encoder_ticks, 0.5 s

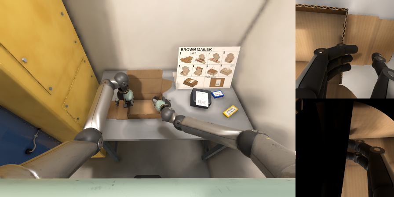R joints 35 27 -81 81 19 -46 -26, 640 -88 898, 80 8 -60, -10 99 -1, 10, tips 0 -23 146, 23 10 144, 0 4 137, -23 33 147. L joints 31 -4 -1 62 -55 -93 -31, 598 132 915, 2 -1 -100, -2 100 -1, 43, tips 0 69 145, 23 14 130, 0 8 133, -23 8 132. Torso joints 928. Base. Head 0 54. Camera 119 0 1645, 58 0 -81, 0 -100 0
2449,2356,1122,2967,2260,1529,1749,10,0,-23,146,23,10,144,0,4,137,-23,33,147,2398,2007,2038,2749,1424,991,1693,43,0,69,145,23,14,130,0,8,133,-23,8,132,928,0,0,2048,2047,2667

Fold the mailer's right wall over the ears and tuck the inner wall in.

2441,2336,1085,2898,2312,1596,1746,0,0,-3,140,23,0,140,0,-4,132,-23,33,147,2401,2014,2026,2731,1431,1003,1692,43,0,68,145,23,11,132,0,8,133,-23,2,137,925,0,0,2048,2046,2667
